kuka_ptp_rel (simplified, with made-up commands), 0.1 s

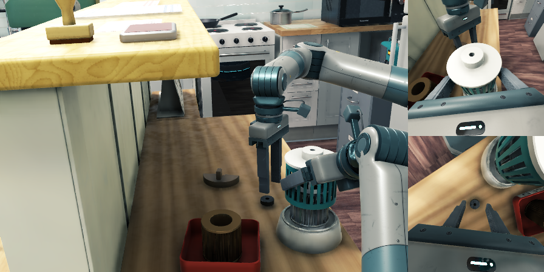R joints 103 44 -94 111 -77 89 -80, 556 -205 66, -2 5 -100, 55 83 4, 58. L joints 60 19 -43 133 -113 86 21, 489 -79 138, 25 -77 -59, -95 -31 0, 106. Torso joints 608. Camera 694 722 562, 2 -93 -36, -100 -1 -5

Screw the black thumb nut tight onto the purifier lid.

R: PTP_REL {A1 -0.02, A2 -0.15, A3 -0.12, A4 0.08, A5 -0.36, A6 0.10, A7 -0.24}
L: GRIP(101.0)
